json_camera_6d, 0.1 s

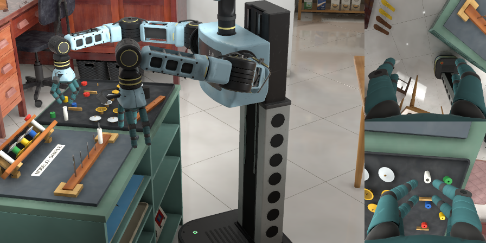R -459 -89 2200, 3 90 43, -99 -3 13, 27, tips 19 -21 131, 19 22 131, -19 21 131, -19 -21 131. L -131 27 1506, 3 90 43, -36 -39 85, 112, tips 19 66 131, 19 -66 131, -19 -66 131, -19 66 131. Base. Camera 947, -2 -90 -43
{"right": {"position": [-0.459, -0.089, 2.200], "rotation": [-0.133, 0.430, -0.893, -0.991, -0.031, 0.133], "gripper": 0.027, "thumb": [0.019, -0.021, 0.131], "index": [0.019, 0.022, 0.131], "middle": [-0.019, 0.021, 0.131], "ring": [-0.019, -0.021, 0.131]}, "left": {"position": [-0.131, 0.027, 1.506], "rotation": [-0.933, 0.178, -0.314, -0.360, -0.394, 0.846], "gripper": 0.112, "thumb": [0.019, 0.066, 0.131], "index": [0.019, -0.066, 0.131], "middle": [-0.019, -0.066, 0.131], "ring": [-0.019, 0.066, 0.131]}, "base": [0.000, 0.000, 0.000]}

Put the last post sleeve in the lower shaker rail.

{"right": {"position": [-0.460, -0.081, 2.207], "rotation": [-0.217, 0.426, -0.878, -0.976, -0.073, 0.206], "gripper": 0.027, "thumb": [0.019, -0.022, 0.131], "index": [0.019, 0.022, 0.131], "middle": [-0.019, 0.021, 0.131], "ring": [-0.019, -0.021, 0.131]}, "left": {"position": [-0.131, 0.027, 1.506], "rotation": [-0.933, 0.178, -0.314, -0.360, -0.395, 0.845], "gripper": 0.112, "thumb": [0.019, 0.066, 0.131], "index": [0.019, -0.066, 0.131], "middle": [-0.019, -0.066, 0.131], "ring": [-0.019, 0.066, 0.131]}, "base": [0.000, 0.000, 0.000]}
